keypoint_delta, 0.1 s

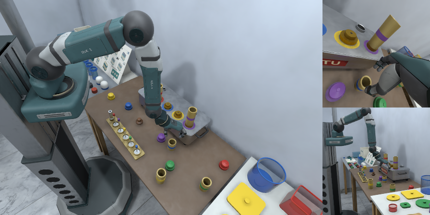R 110 782 556, -1 100 0, 100 1 2, 59, tips 15 10 124, 24 84 126, 7 84 125. Camera 900, 4 72 69, 100 -6 0

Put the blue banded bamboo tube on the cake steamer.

R501529494496500500505500500t500500500i500501500m500500500
